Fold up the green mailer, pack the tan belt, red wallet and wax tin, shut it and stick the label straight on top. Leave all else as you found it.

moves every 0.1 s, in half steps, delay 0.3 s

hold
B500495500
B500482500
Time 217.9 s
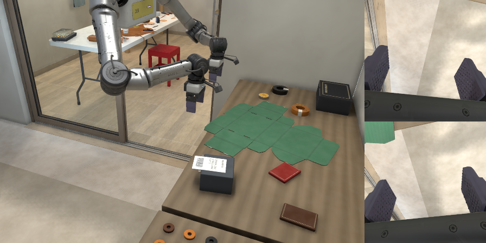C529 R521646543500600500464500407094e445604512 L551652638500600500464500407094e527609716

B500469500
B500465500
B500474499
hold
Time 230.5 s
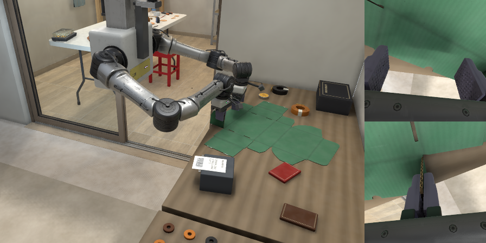C529 R552672564501600500438501422002e492639509 L576668594500600500464500407094e555637671

R479500482499488502500 L484438535e517428548
R470498475499480502500 L474444563497500501500e511446573
R465498471500474500500 L465476585497500503500e498486592
R462500468500472500500 L460512592497500503500
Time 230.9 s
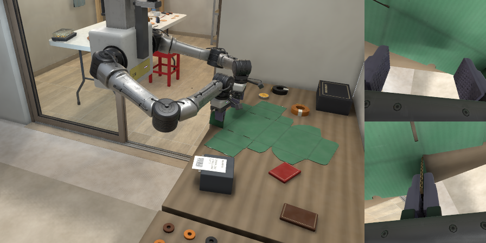C529 R551672563500600500440500420002e492639509 L575663596500600500464500407087e556635673

R462502468500474500500 L463536585497500503500
R471500473499480502500 L476556557
R483500482497486501500 L488564530497500501500
R493500489498492499500 L494560511497500501500
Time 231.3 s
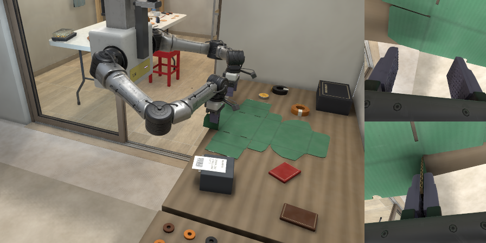C529 R544672557500600501456501410002e486638502 L568660613499600498464497407070e556629690

R498500495500496500500 L499546504
L500526500
hold
hold
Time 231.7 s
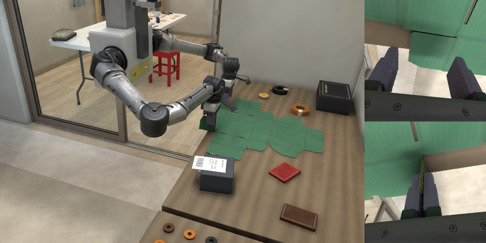C529 R540672553500600500464500407002e481638498 L565672619498600496464495407070e553635700

hold
L498514495
L497526490
L496530492
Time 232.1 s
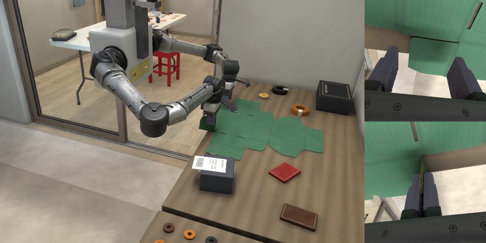C529 R540672553500600500464500407002e481638498 L565674619498600496464495407070e552637701

L499524497
L498522495
R500500500500500500537 L497520490
R500500500 L497514490
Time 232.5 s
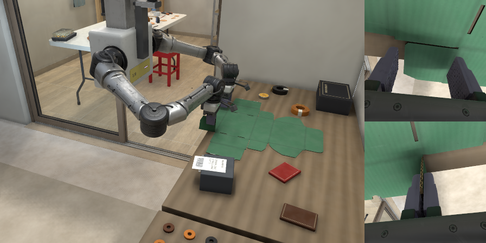C529 R540672553500600500464500407002e481638498 L565679617498600496464495407070e552639699

L496506492
R501502503505500498500
R501504503510500495500
R502500505512500496500 L498506495
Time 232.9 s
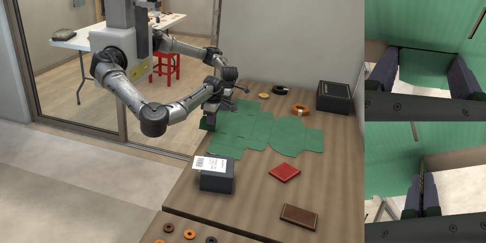C529 R540672553500600500464500407002e481638498 L565682616499600496464496407071e552641698

R502494511510500497500
R506486515510500497500
R506484515508500496500
R507486515507500498500
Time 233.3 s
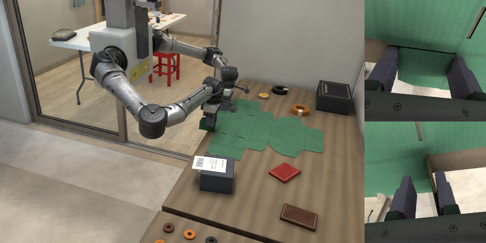C529 R541672555503600507464507407034e480639497 L564682616499600497464496407071e552641698

R507490522507500498500
R512498527507500498500
R513506530506500496500
R511514529508500496500
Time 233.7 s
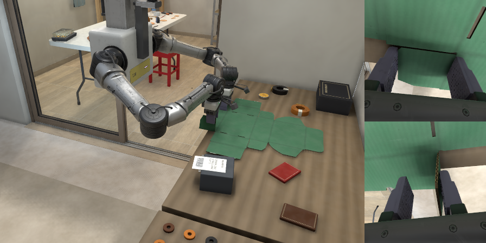C529 R542669559504599513465513407040e481639498 L564682616499600497464496407071e552641698

R510520527508500496500
R509524522507500498500
R506526519507500498500
R504526512505500498500
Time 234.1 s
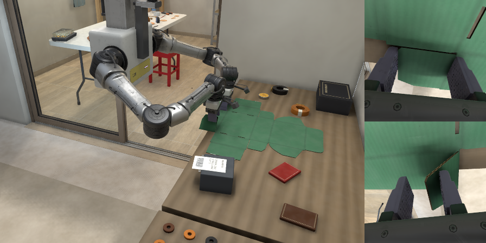C529 R545671565507598518465519408039e483642501 L564682616499600497464496407071e552641698

R502524507505500498500
R501520504505500498500
R499516502
R500512500 L496506488
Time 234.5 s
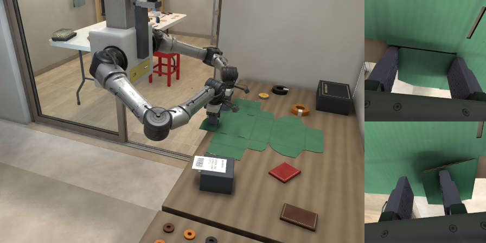C529 R546676569508597522465523409039e484645504 L564682616499600497464496407071e552641698

R499510497 L493504483
hold
L492502487
L491490489
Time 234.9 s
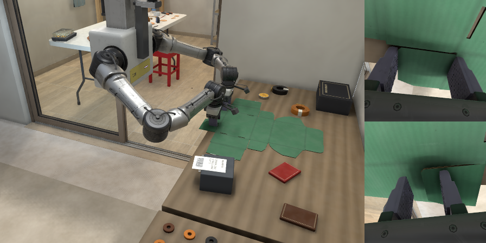C529 R547678569509597523465525410040e483648504 L565682616499600497465496407071e552641697

L491474489
L491460484
L489458482e510478484
L489462477e510478482
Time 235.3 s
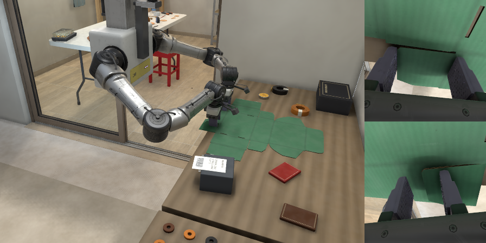C529 R547678569509597523465524409041e483647504 L564681615499600497464497407073e552641696

L490472480
L500496506
L510524533
R500508506 L511548535
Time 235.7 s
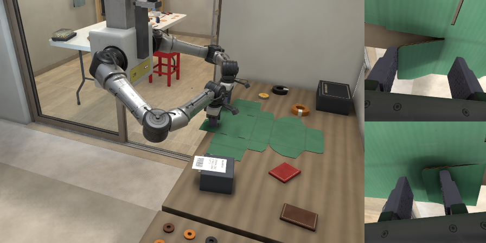C529 R547679569509597522465524409040e483647504 L563672612499600497465497407072e554637694

L504556518
L494540492
L489512475
L491478476
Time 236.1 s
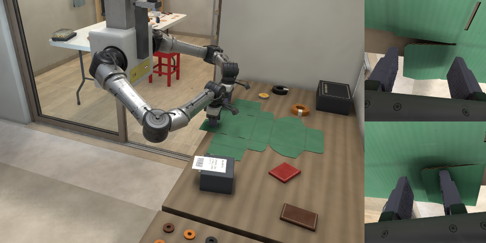C529 R547678569509597523465524409040e483648504 L565678617498600496464496407070e553638698

L492458480498500499492
L492458480
L491466482497500501484
L491470482
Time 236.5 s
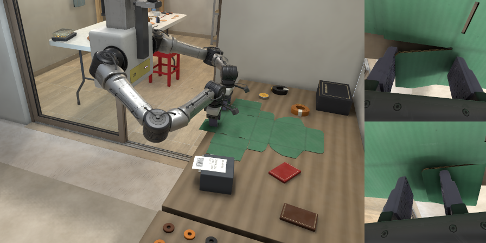C529 R547678569509597523465524409041e483648504 L564679614498600496464496407072e553640696

L490474480497502501484
L490480480495500502500
L490484480493500502491
L489488477493500502500
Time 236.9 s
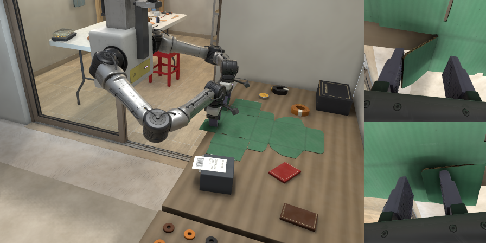C529 R547679569509597523465524409040e483648504 L562671610498600495464495407052e554637693

L488492473492500504500
L488496468492500504500
L486500466492500504500
L484506465492500504500e501504479
